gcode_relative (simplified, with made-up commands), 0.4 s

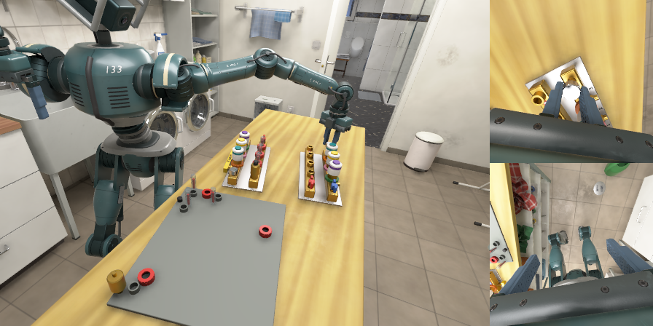R 347 -63 1152, 0 0 -100, 0 -100 0, 110. L -50 794 939, 0 -1 -100, 75 66 0, 27. Base. Camera 870 473 1383, -85 -1 -52, -5 100 6

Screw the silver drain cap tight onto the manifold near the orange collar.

T2 G91 G1 X0.9 Y-0.1 Z-8.5 A0.0 B0.0 C0.0 S0.0
